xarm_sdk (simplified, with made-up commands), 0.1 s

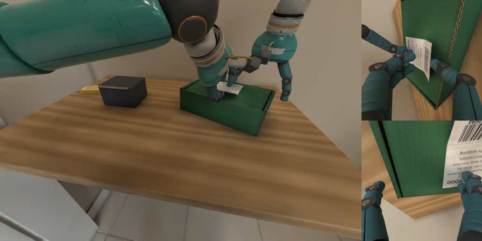R 622 -120 83, 22 0 -98, 39 92 8, 126, tips 0 -75 145, 12 76 146, -12 73 146. L 569 -20 105, 70 -32 -64, -58 25 -77, 25, tips 0 23 146, 12 -19 147, -12 -19 147. Base. Head 12 35. Camera 194 18 240, 80 17 -57, 21 -98 0
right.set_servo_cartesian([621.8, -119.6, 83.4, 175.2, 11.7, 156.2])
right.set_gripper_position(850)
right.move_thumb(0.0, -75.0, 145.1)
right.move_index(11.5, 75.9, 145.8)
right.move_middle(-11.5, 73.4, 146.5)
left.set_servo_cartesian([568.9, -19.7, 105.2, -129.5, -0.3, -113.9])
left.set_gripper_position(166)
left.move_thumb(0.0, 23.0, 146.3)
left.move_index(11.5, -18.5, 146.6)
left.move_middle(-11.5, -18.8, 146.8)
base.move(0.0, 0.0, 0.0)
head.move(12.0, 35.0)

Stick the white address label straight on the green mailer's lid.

right.set_servo_cartesian([621.9, -123.9, 77.9, 177.2, 12.0, 156.0])
right.set_gripper_position(793)
right.move_thumb(0.0, -74.9, 145.2)
right.move_index(11.5, 63.5, 150.1)
right.move_middle(-11.5, 73.7, 146.3)
left.set_servo_cartesian([554.2, -11.5, 108.8, -130.2, -0.2, -113.9])
left.set_gripper_position(153)
left.move_thumb(0.0, 21.6, 145.4)
left.move_index(11.5, -18.6, 146.5)
left.move_middle(-11.5, -18.1, 146.9)
base.move(-0.1, 0.1, 0.0)
head.move(12.1, 35.0)
